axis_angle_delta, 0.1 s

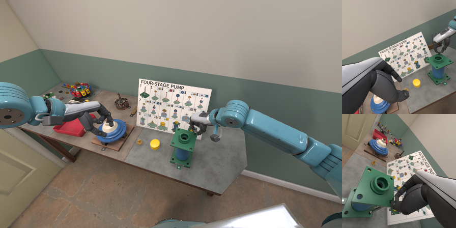R 443 -199 203, 5 1 -100, 86 51 5, 4, tips 16 34 124, 16 60 125, 7 45 63. L 418 141 341, -14 -31 -94, -91 42 0, 15, tips 15 -26 125, 15 -68 126, 7 -44 74. Base. Camera 113 -16 685, 68 -14 -72, -20 -98 0

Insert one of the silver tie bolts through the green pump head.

right position: 0.0 0.0 -0.6; rotation: 0.76 -0.65 -0.09 0.3; gripper: 0.0; thumb: 0.1 1.0 -0.3; index: 0.2 -1.1 -0.3; middle: 0.0 0.0 0.0
left gripper: 1.5; thumb: 0.0 0.0 0.0; index: 0.0 0.0 0.0; middle: 0.0 0.0 0.0
base: 0.0 0.0 0.0
